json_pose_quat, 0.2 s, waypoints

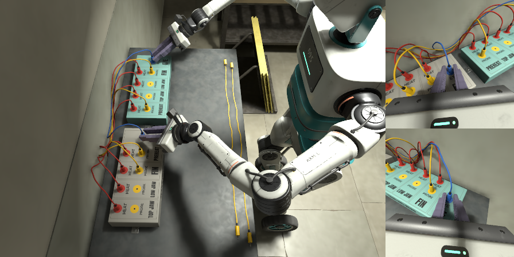R 678 -308 81, 76 32 -57, 38 -92 0, 22. L 673 109 84, 77 -30 -56, -37 -93 0, 22. Base. Camera 489 662 971, 1 -55 -83, -100 -3 1
{"right": {"position": [0.678, -0.308, 0.081], "rotation": [0.091, -0.867, -0.174, -0.457], "gripper": 0.022}, "left": {"position": [0.673, 0.109, 0.084], "rotation": [0.086, 0.869, -0.165, 0.459], "gripper": 0.022}, "base": [0.000, 0.000, 0.000]}

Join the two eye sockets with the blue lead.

{"right": {"position": [0.678, -0.308, 0.080], "rotation": [0.091, -0.868, -0.174, -0.456], "gripper": 0.028}, "left": {"position": [0.672, 0.109, 0.081], "rotation": [0.087, 0.870, -0.164, 0.458], "gripper": 0.027}}
